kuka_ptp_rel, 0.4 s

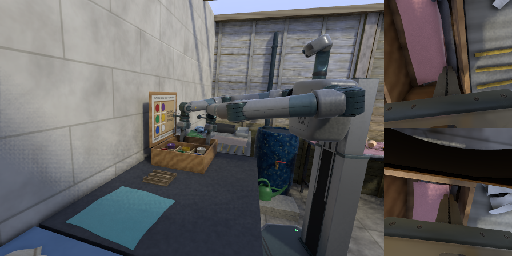R joints 82 29 -90 65 -98 81 -128, 768 -258 41, 7 -2 -100, -27 -96 0, 2. L joints 81 -12 -92 67 -102 85 -116, 594 -209 41, 7 -2 -100, -27 -96 0, 2. Torso joints 680. Base. Camera 679 1031 409, 2 -98 -19, -100 -3 4

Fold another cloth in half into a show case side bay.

R: PTP_REL {A1 0.02, A2 0.16, A3 0.02, A4 0.12, A5 0.02, A6 0.02, A7 -0.04}
R: GRIP(0.0)
L: PTP_REL {A1 -0.01, A2 -0.11, A3 -0.04, A4 -0.02, A5 0.00, A6 -0.01, A7 0.09}
L: GRIP(0.0)
